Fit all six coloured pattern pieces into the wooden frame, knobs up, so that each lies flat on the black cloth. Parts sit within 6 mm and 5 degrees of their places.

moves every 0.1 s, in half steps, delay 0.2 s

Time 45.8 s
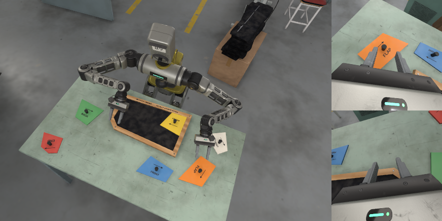C558 R437795410470570435409500542050e392769484 L572803355495565425400500507050e628787439

R404506542502536499500e482496559 L497520484
R406508548502536499500e486494560 L498508494
R409508553502536499500e487498564 Le502496499
R413510558502536499500e491500563
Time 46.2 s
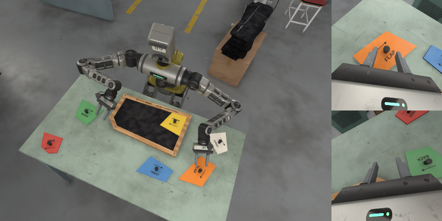C558 R415796418454571446424500565050e388769498 L572811349497567426400500504050e627789437

R420508561502534499500
R428508560500532500500
R444508550500526500500
R464504533500518500500
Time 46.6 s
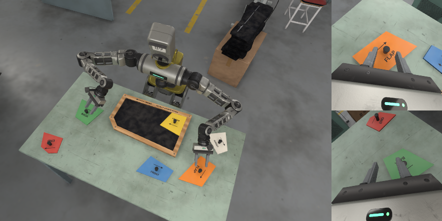C558 R397798431443572461444500583050e386769512 L572811349497567426400500504050e627788437

R482500518500510500500
R493500506
hold
R500500500
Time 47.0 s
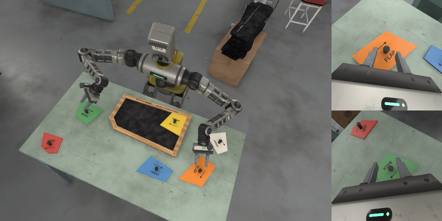C558 R390799438438572468454500589050e387769517 L572811349497567426400500504050e627788437

hold
L500514485
L499542461
L498546457
